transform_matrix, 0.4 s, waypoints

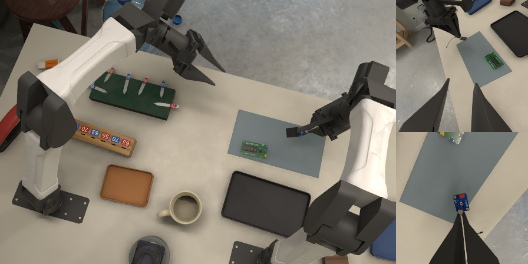R 413 -312 96, 10 5 -99, 72 68 11, 4. L 438 -45 215, -7 -86 -51, -75 39 -54, 36. Camera 115 -81 943, 24 5 -97, 27 -96 1
right matrix: -0.682 0.725 0.098 0.413 0.731 0.680 0.055 -0.312 -0.027 0.109 -0.994 0.096; gripper: 0.004
left matrix: -0.662 -0.747 -0.070 0.438 -0.345 0.387 -0.855 -0.045 0.666 -0.541 -0.514 0.215; gripper: 0.036

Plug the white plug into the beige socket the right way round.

right matrix: -0.779 0.626 -0.019 0.405 0.626 0.779 0.009 -0.321 0.021 -0.005 -1.000 0.058; gripper: 0.000
